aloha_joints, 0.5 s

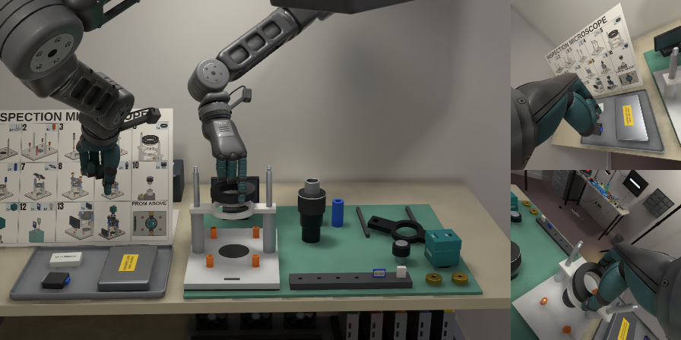R joints 54 22 -104 92 93 -58 -85, 255 14 163, -1 0 -100, -85 52 0, 54, tips 15 1 125, 15 95 127, 6 45 63, -10 42 56. L joints 23 68 -72 119 12 -36 55, 375 232 199, 0 0 -100, -90 43 0, 0, tips 21 -44 80, 17 -48 125, 6 -43 75, -10 -40 66. Torso joints 626. Base. Camera -635 1030 701, 59 -72 -35, -77 -63 -1
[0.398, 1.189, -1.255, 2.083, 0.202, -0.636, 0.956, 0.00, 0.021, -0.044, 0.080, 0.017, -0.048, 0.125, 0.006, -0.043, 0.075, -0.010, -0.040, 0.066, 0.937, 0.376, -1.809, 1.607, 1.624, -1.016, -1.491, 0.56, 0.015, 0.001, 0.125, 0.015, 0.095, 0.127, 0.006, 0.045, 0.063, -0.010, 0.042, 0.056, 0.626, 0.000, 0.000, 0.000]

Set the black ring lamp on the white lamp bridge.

[0.398, 1.189, -1.255, 2.083, 0.201, -0.636, 0.956, 0.00, 0.021, -0.044, 0.080, 0.017, -0.048, 0.125, 0.006, -0.043, 0.075, -0.010, -0.040, 0.066, 0.928, 0.386, -1.807, 1.606, 1.618, -1.000, -1.512, 0.40, 0.016, 0.016, 0.126, 0.016, 0.082, 0.128, 0.006, 0.045, 0.063, -0.010, 0.042, 0.056, 0.626, 0.000, 0.000, 0.000]
